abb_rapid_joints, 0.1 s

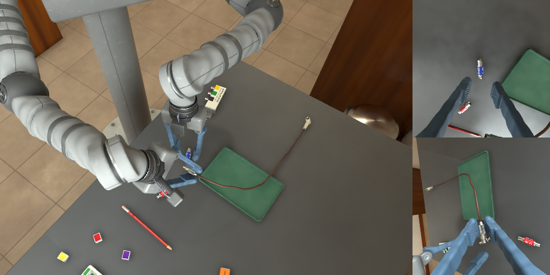R joints 65 4 -42 54 -140 107 -28, 656 60 112, -6 61 -79, 48 -68 -56, 11. L joints 72 26 -74 95 -150 114 167, 569 76 63, 15 -4 -99, 64 77 6, 38. Camera 970 -50 834, -47 21 -86, 38 93 2
T_ROB_R: MoveAbsJ [65.4,3.9,-42.0,54.3,-139.9,107.5,-27.7], vmax, fine, tool0;
T_ROB_R: g_MoveTo 11.2;
T_ROB_L: MoveAbsJ [71.6,25.9,-73.8,94.9,-150.2,114.2,167.0], vmax, fine, tool0;
T_ROB_L: g_MoveTo 38.0;

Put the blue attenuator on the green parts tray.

T_ROB_R: g_MoveTo 0.0;
T_ROB_L: MoveAbsJ [68.1,25.4,-70.6,93.4,-152.2,115.0,173.0], vmax, fine, tool0;
